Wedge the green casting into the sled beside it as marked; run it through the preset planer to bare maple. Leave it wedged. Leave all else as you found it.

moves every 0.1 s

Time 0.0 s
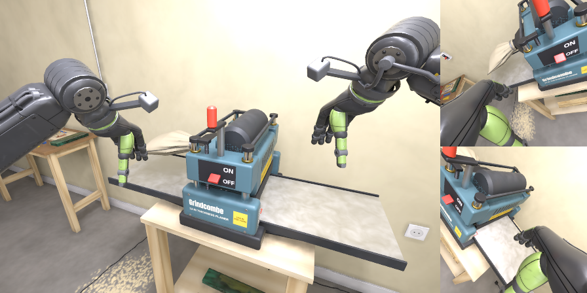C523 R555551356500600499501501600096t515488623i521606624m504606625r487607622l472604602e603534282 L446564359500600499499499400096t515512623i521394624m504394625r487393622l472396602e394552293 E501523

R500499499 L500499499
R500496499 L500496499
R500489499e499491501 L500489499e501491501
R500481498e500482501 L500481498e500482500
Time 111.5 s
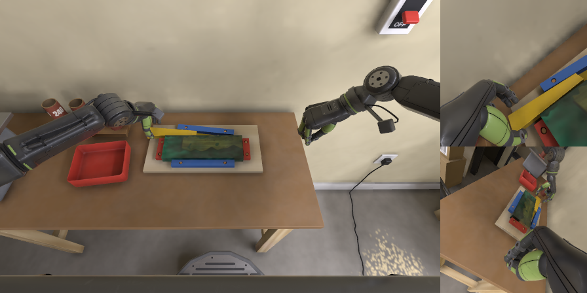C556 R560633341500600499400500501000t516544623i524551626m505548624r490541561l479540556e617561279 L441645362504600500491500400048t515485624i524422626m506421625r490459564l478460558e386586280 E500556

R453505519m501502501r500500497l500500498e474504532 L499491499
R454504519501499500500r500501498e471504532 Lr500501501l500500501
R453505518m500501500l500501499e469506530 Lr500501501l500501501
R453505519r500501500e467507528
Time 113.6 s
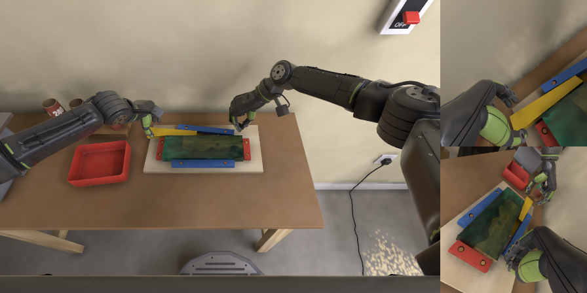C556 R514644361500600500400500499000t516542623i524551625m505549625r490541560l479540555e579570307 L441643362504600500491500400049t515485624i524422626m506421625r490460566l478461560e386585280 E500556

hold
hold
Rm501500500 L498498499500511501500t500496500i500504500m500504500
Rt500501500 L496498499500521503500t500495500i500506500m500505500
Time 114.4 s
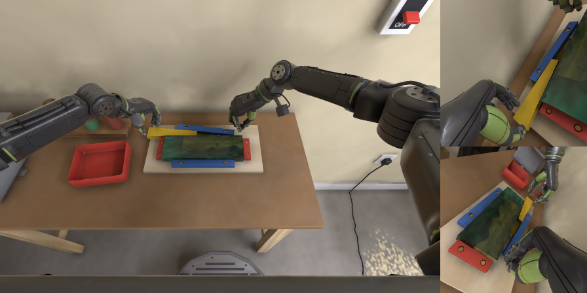C556 R514644361500600500400500499000t515542623i524550626m506549625r490541560l479540555e579570307 L438644361496600499447497415032t516478625i524431626m506430625r490460566l478461560e384580280 E500556

Ri499498499 L495498499499525504500t499496500i500506500m500505500
L495498499499525504500t500495500i500506500m500505500
L495499499499525504500t500495500i500506500m500505500
L495499499498524504500t500495500i500506500m500505500
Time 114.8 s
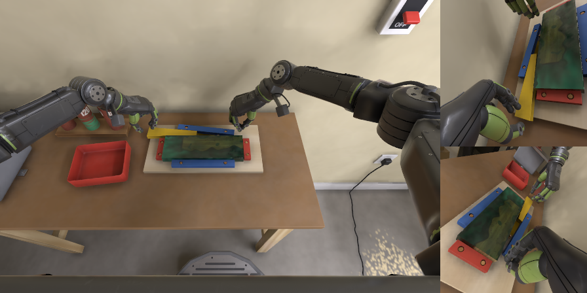C556 R514644361500600500400500499000t515542623i524550625m506549625r490541560l479540555e579570307 L435644362491600499420492440021t515473625i524438626m506436625r490460566l478461560e386579283 E500556

L495499499497524504500t500495500i500506500m500505500
L495499499497525504500t500495500i500506500m500505500
L495499499497525504500t500495500i500507500m500505500e515496516
L495498498497525505500t500495500i500507500m500505500
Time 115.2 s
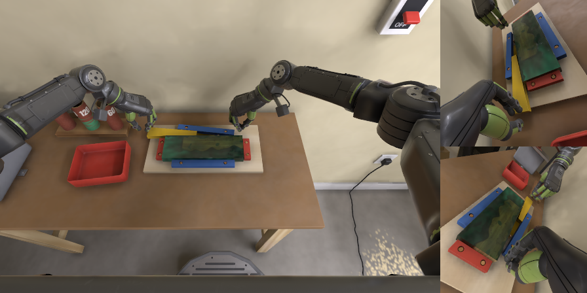C556 R514644361500600500400500499000t515542623i524550625m506549625r490541560l479540555e579570307 L432644361485599499405485473008t515467625i524446626m506442626r490460566l478461560e391578288 E500556

L495498499497524505500t500495500m500505500
L496499499497523504500t500494500m500505500
L497499499498514503500t500494500m500505500
Rt500502500 Lt500494500m500504500
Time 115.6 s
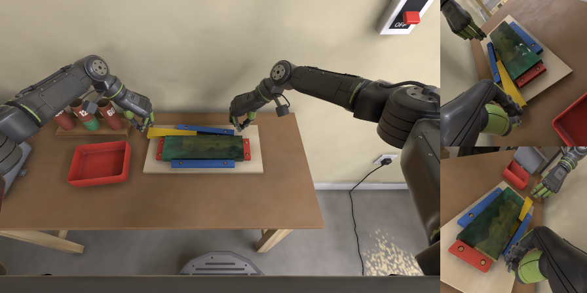C556 R514644361500600500400500499000t515542623i524550625m506549625r490541560l479540555e579570306 L430644361480598500402480499000t515461625i524449626m506448626r490460566l478461560e397577294 E500556

Lt500495499i499502499m500502499
L501499498500500500500t501487495i498506497m500506497r500500498l500499498
Lt502481492i497509496m499509495r500500497l501500497
Lt502481492i497509496m499509495r500500497l501499497
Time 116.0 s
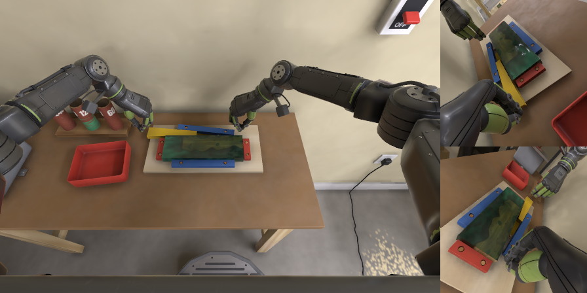C556 R514644361500600500400500499000t515542623i524550625m506549625r490541560l479540555e579570307 L430644361480598500402480499000t515456624i523450625m505450625r490460564l479461557e397577294 E500556

R501502499 L500502499t501491497i499505498m500504498r500500497l501499497
R501508499m500499499 L500508499t501499500i500502500m501501500r500500497
R502514500 L501513499t500499499m501500500r500500497l500500498
R502515500 L501515499500501501500t500499499i500501500r500499498l500500498
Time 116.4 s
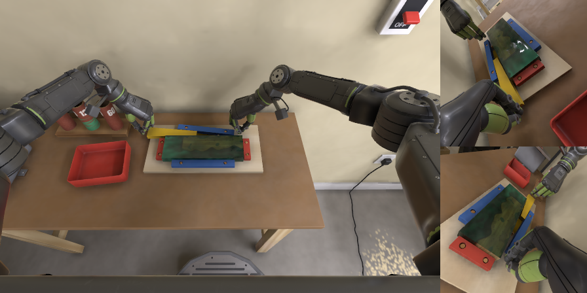C556 R515648362500600500400500499000t515542623i524550625m506549625r490541560l479540555e577573307 L430648361480598500402480499000t515458624i524450626m506450625r490460560l479460555e398579294 E500556

R502511499 L504511498500501499500l500500499
R501504499 L508505498500500496500t500497499i499502499r500499500l500500501
L512504498500500495500m500498501l500500501
L516504498500500494500
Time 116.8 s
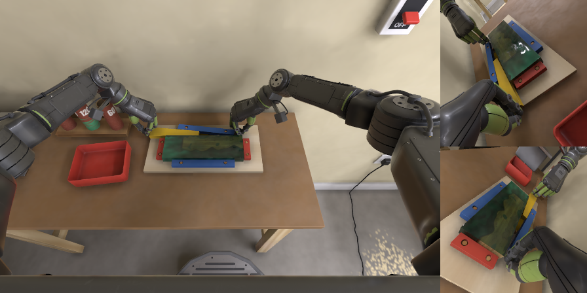C556 R515650362500600500400500499000t515542623i524550625m506549625r490541560l479540555e576575307 L434649362486599501401486500000t515460624i523450625m506454623r490459560l478460555e400581295 E500556

R500500500500500501500 L517504498500500493500t500496498
L517503498499500493500m500496502
L517503498499501493500
L517503498500501493500
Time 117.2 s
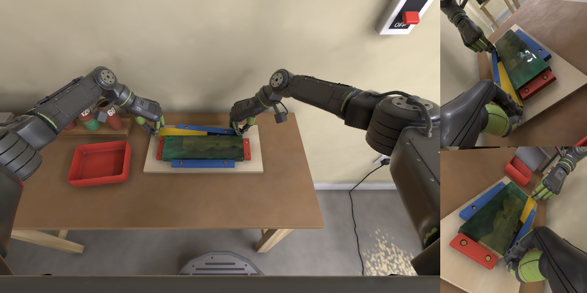C556 R515650362499600500400499499000t515542623i524550625m506549625r490541560l479540555e576575306 L441650362497600500400497500000t515460624i523450625m506453623r490459560l478460555e401583295 E500556

L515502498500500495500m500496502
L513502497
L513502498
L513502498
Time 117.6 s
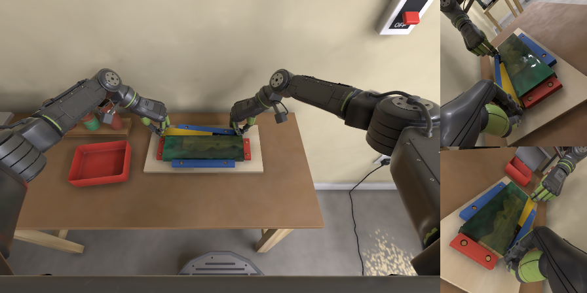C556 R515650362499600500400499499000t515542623i524550625m506549625r490541560l479540555e576575307 L445650362500600501400500500000t515460624i523450625m505454622r490459560l478460555e403585295 E500556

L513501499t500496499
R500499499 L512502499e506499505
R499499499 L513502499
R498499499 L513501499t501496499m500494503
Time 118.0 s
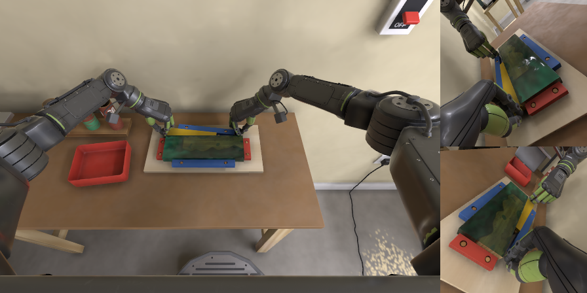C556 R515650362499600500400499499000t515542623i524550625m506549624r490541560l479540555e576575307 L449650362500600501400500500000t515461624i523451625m505455622r490459560l478460555e404584296 E500556

L512502499
Lt501496498
hold
hold
hold
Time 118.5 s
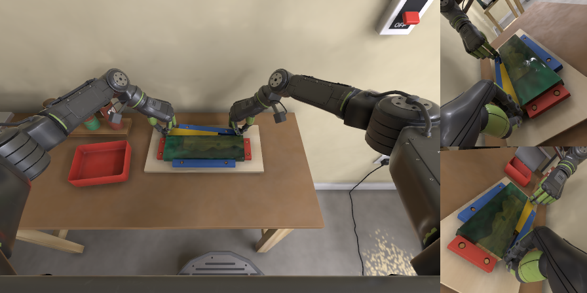C556 R514650362499600500400499499000t515542623i524550625m506548624r490541560l479540555e576575307 L450650362500600501400500499000t515462624i523452624m505456621r490459560l478460555e404585296 E500556

R502500495 L504501495m500492504
R504500490t501502499 L503501490
R504499484 L503502482
R502499478e517495494 L503502474
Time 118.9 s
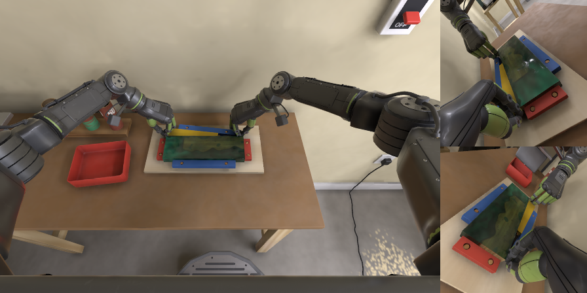C556 R515650358499600500400499499000t516542623i523550625m506549624r490541560l479540555e580574305 L450650359500600501400500499000t516461623i523452625m505454622r490459560l478460555e401585293 E500556

R501499471e519492494 L502502468m500494503
R500499467 L501503464
R500500466 L500503463
R500500467t500502499 L500503463m500496502
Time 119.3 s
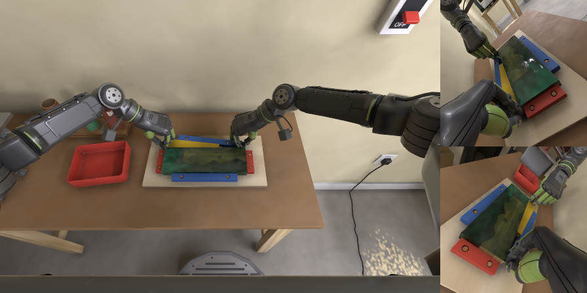C556 R515650346499600500400499499000t516541623i523550625m506549624r490541560l479540555e589571302 L451650346500600501400500499000t516460623i523451625m505453623r490459560l478460555e391585285 E500556

R500500467 L500503463e482497482
R500500467 L500503463e483496482
R500500467 L500503463e484497482
R501500467e511491495 L500503463e485497482
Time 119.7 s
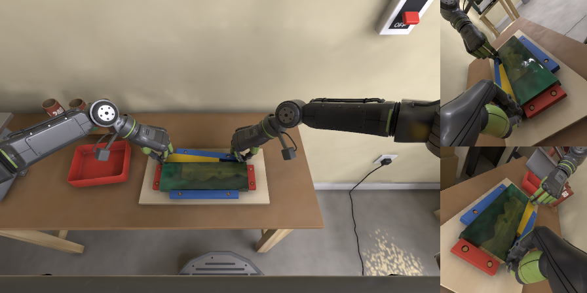C556 R515650332499600500400499499000t515541623i523549625m506549624r490541560l479540555e595568299 L451650333500600501400500499000t516460623i523451625m505453623r490459560l478460555e383584277 E500556

R501500466e509490496 L500503463498500500500
R500500466t501502499 L500503462m500497502
R500500467500499500500 L500503463
R500500467 L500503463m501497502
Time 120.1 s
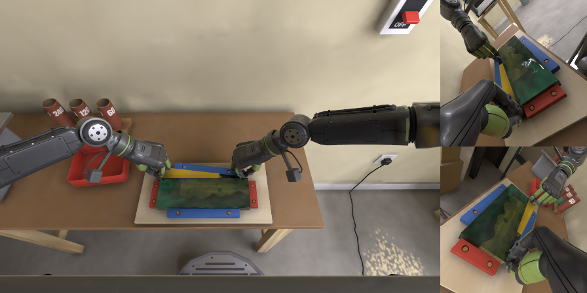C556 R515650319499600500400499499000t515541623i523549625m506549624r490541560l479540555e600564297 L451650319500600501400500499000t516460623i523451625m505453623r490459560l478460555e377581269 E500556

R501500467 L500503463
R501500468t500502500e504493498 L500503463
R500500472 L501503467m500498502
R500500477 L501503473
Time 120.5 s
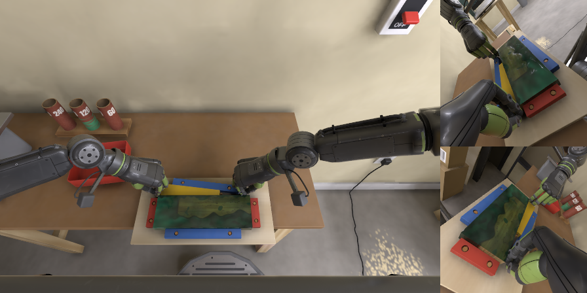C556 R516650306500600500400500499000t515540623i523549625m506548624r490541560l479540555e602561296 L451650306500600501400500499000t516460623i523451625m506453623r490459560l478460555e373579262 E500556

R500500483 L500503479
R500500488i501500500 L500502484
R500498496 L500500491
R500493502 L500495497
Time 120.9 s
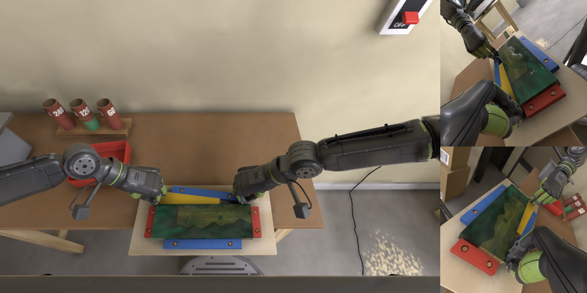C556 R515650301499600500400499499000t515541623i524549625m506549624r490541560l479540555e603562294 L451650301500600500400500499000t516460623i523451625m505453623r490459560l478460555e371577259 E500556

R500483503 L500485500m501498501
R500473501 L501474500
R501468500i499499499e506479497 L501468499
R501470500e504479498 L501469498
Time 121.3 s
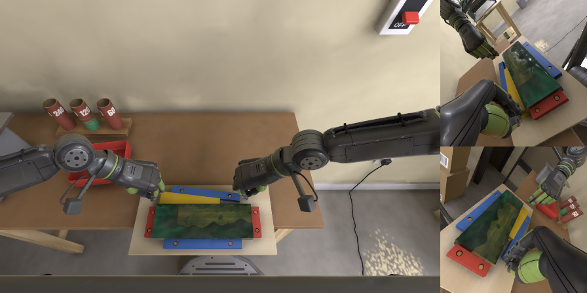C556 R516640302500600500400500499000t515541623i524550625m506549624r490541560l479540555e605556293 L451641301500600500400500499000t516460623i523450625m506451624r490459560l478460555e370574259 E500556

R500481499e502487499 L500480499
R500493499i499498500e502496499
hold
L501499500
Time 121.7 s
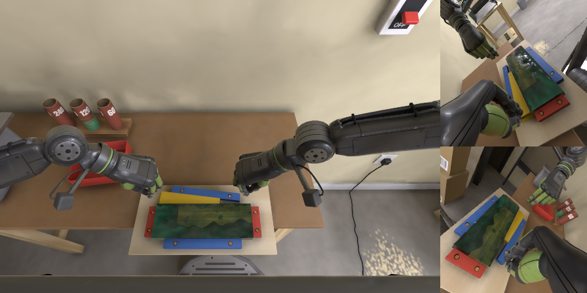C556 R516635302500600500400500499000t515541623i524550626m506549624r490541560l479540555e606553293 L451636301500600500400500499000t516460623i523450625m506451624r490459560l478460555e369572258 E500556

hold
hold
Lt501496500
R500500499
hold
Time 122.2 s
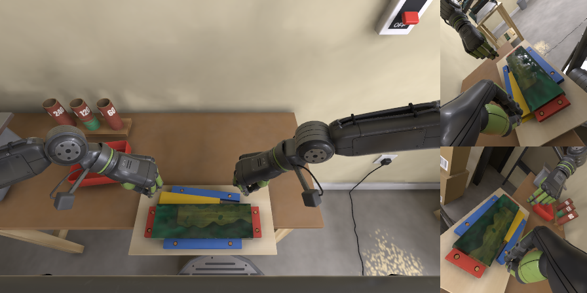C556 R515636302500600500400500499000t515541623i524550626m506549624r490541560l479540555e606553293 L451636301500600500400500499000t516459624i524450625m506451625r490459560l478460555e369572259 E500556

Rt500502499
R500499499
hold
B497500502
B487498510
B473496521
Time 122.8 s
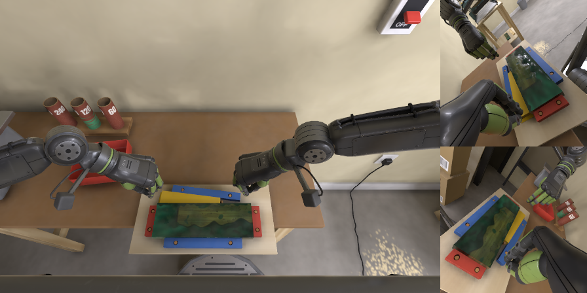C556 R515636301500600499400500499000t515541623i524550626m506549624r490541560l479540555e606553291 L451636300500600499400500499000t516459624i524450625m506451625r490459560l478460555e370572257 E500556

B459494531
Rt500503500 B448493538
B442492543
B439491545
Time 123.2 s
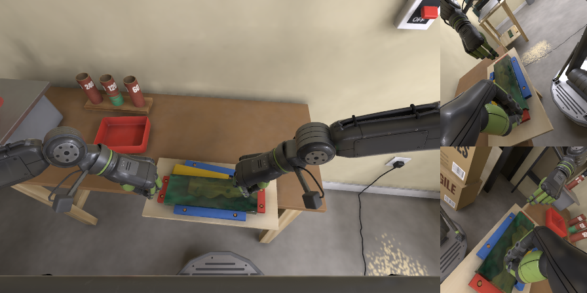C556 R516635301500600500400500499000t515541623i524550626m506549624r490541560l479540555e606553293 L451636300500600500400500499000t516459624i524450625m506451625r490459560l478460555e369572258 E500556

L501500502 B440491545
B445492541
B454494535
B465495527
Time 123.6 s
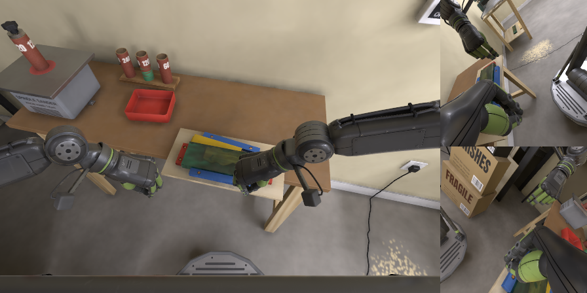C556 R515635303500600500400500499000t515542624i524550626m506549625r490541560l479540555e606553295 L451636302500600500400500499000t516459624i524450625m506451625r490459560l478460555e369572260 E500556

B478497517
hold
hold
hold
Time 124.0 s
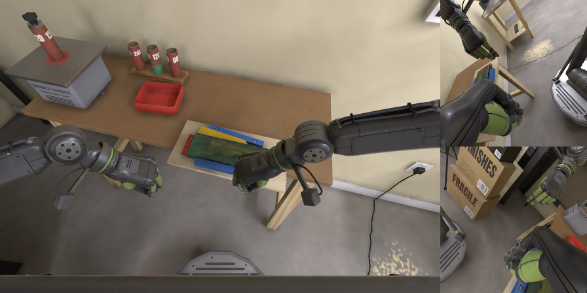C556 R515636303500600500400500499000t515542624i524550626m506549625r490541560l479540555e605553295 L451636302500600500400500499000t516459624i524450625m506451625r490459560l478460555e369572260 E500556

hold
hold
hold
hold
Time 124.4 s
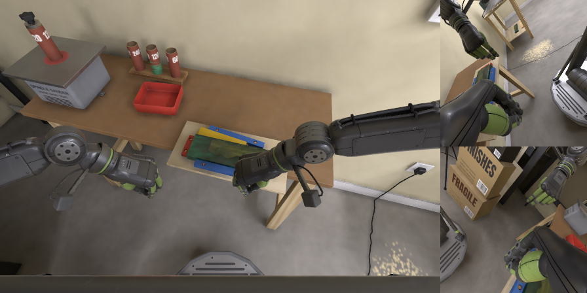C556 R515636302500600500400500499000t515542624i524550626m506549625r490541560l479540555e606553293 L451636301500600500400500499000t516459624i524450625m506451625r490459560l478460555e369572258 E500556

hold
hold
hold
hold
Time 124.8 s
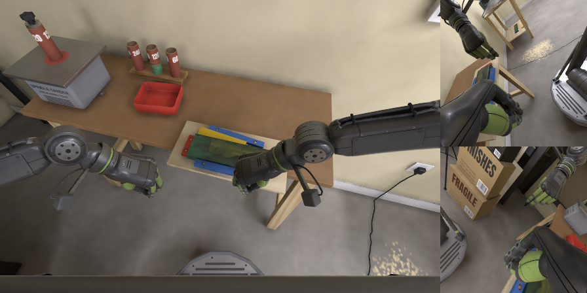C556 R515636302500600500400500499000t515542624i524550626m506549625r490541560l479540555e606553293 L451636301500600500400500499000t516459624i524450625m506451625r490459560l478460555e369572258 E500556

Lt500504501i501492502m500496501r500500502
Lt500520503i503475504m501484504r500504513l502503506
Lt499541502i501458502m501465505r498493543l502502529
Lt500546499i497456498m498456502r495456559l498479550
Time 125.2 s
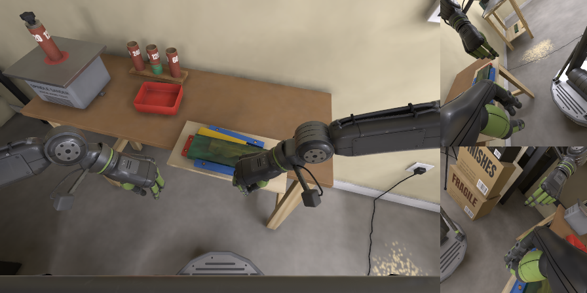C556 R515636302500600500400500499000t515542624i524550626m506549625r490541560l479540555e606553293 L451636301500600500400500499031t516477627i526426629m507435629r491463576l481464564e369572258 E500556

Lt500535496i498469495m497461497r496437546l492442544
Lt500519496i496485496r498445519l491436520
Li498492498m499489497r501469501l495459499
Lm499495498r501487498l500487495
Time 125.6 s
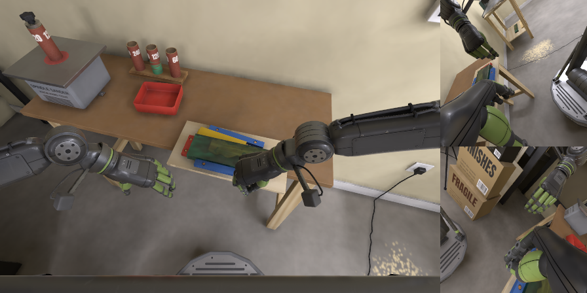C556 R515636302500600500400500499000t515542624i524550626m506549625r490541560l479540555e606553293 L451636301500600500400500499096t516512623i522397625m504396626r487400623l472403606e369572258 E500556

Lm500497499l500493496
R504499501500501500500 L504499500502502502500t500491502i500508501m500508500r500508499l501503501
R516501508500504500500 L514499505509508507500m500513500r500512500l500506503
R527502515500507500500 L524498510515513512500t500492501i500508501m500512500r500511500l500505503
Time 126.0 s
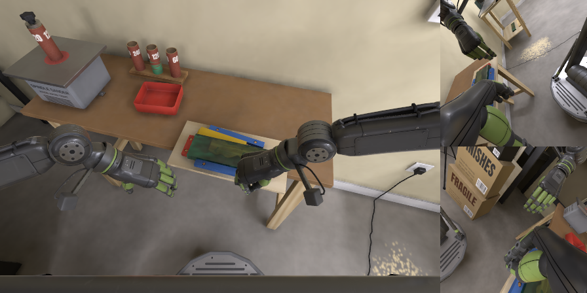C556 R518636304500600500400500501000t515542624i524550626m506549625r490541560l479540555e608553291 L453636302496600505400496504089t516506625i521402625m504401625r487402621l472402606e371574261 E500556

R532503518500508500500 L529498513518515514500t499496500i500505500m500505500l500503502
R532503518500509500500 L529498514518516514500t499497500i500504500m500502500
R531503518500509500500 L528498513518516513500t500496500
R530503518500508500500 L526498512519516513500m500502500
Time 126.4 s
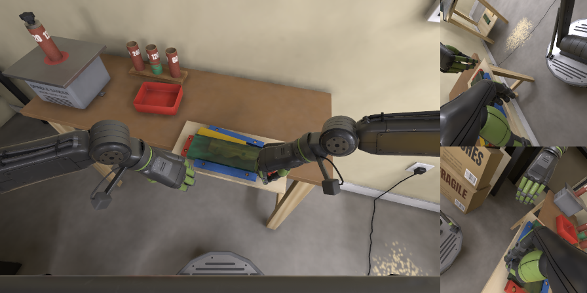C556 R531637312499600500401500514000t515542624i524550626m506549625r490541560l479540555e615554282 L464635310480592534407472523079t515501625i521407626m504407625r487407621l472406607e381581277 E500556

R531504519500508499500e511500485 L525499512519515514500t500501500m500501500
R530506518501508499500e508500488 L525500512518515514500t500497500i500502500m500501500
R521510512501506500500 L524501509518515513500t500501500i500501500m500499500
R510512505500503500500 L523502506518516513500t500496500i500502500m500501500
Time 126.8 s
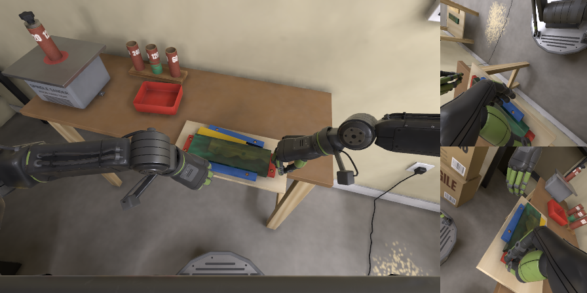C556 R543640319500600500403500525000t515542624i524550626m506549625r490541560l479540555e619554277 L474635316474574562422446531075t515499625i521408626m504408625r487407621l472406607e395586289 E500556

R503506501 L523503502518516514500t500500499i500499500m500499500
R500501500 L522505500518516514500
L521507496518516513500t500501500
L520509493518516513500
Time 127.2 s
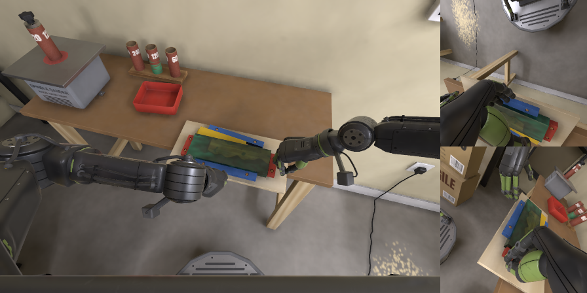C556 R544642320500600500403500525000t515542624i524550626m506549625r490541560l479540555e619555277 L485636317479549585443424530076t515498624i521408626m504407625r487407621l472406607e410590297 E500556

L519511489518515514500
L519511486518515514500
L518511485518516513500
L517512486518516513500
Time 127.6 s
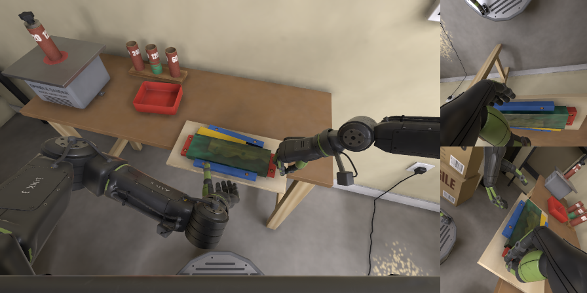C556 R544642320500600500403500525000t515542624i524550626m506549625r490541560l479540555e618555277 L494640313494521598467407518076t515499625i521408626m504407625r487407621l472406607e424595299 E500556

L517513487517516513500e525516493
L516514489517515513500e517522486
L512516493515513512500e509523483
L509519497513512510500e502520483
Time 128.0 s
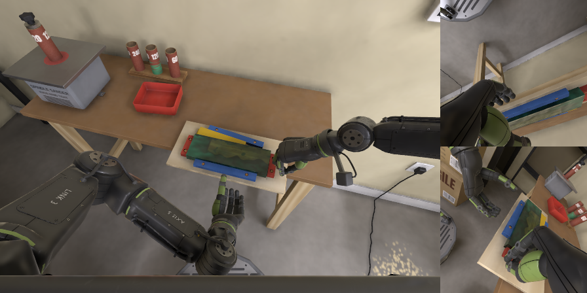C556 R543643320500600500403500525000t515542624i524550626m506549625r490541560l479540555e618556277 L501646309514497599487401498076t515499625i521408626m504407625r487407621l472406607e432604295 E500556

L506522502511511509500e498516485
L503520505509508507500e497511489
L500511503505504504500e498506494
hold
